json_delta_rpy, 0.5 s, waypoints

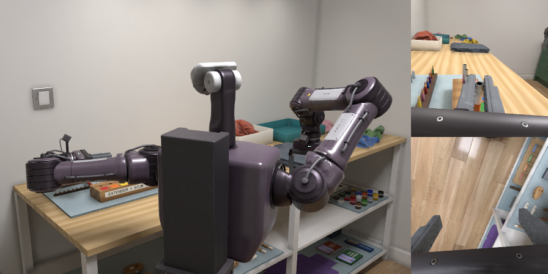R 489 -150 141, 0 0 -100, 0 100 0, 110. L 299 569 166, 79 -62 0, -62 -79 1, 11. Base. Camera -923 -394 621, 88 40 -24, 41 -91 0

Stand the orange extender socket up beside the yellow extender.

{"right": {"position": {"x": -0.2, "y": 0.4, "z": 0.2}, "rotation": {"roll": 0.0, "pitch": -0.1, "yaw": 0.0}}, "left": {"position": {"x": 0.0, "y": 0.2, "z": -5.5}, "rotation": {"roll": 0.3, "pitch": 0.0, "yaw": -0.2}, "grip": 0.00}, "base": {"forward": 0.0, "left": -0.1, "turn_left": 0.0}}
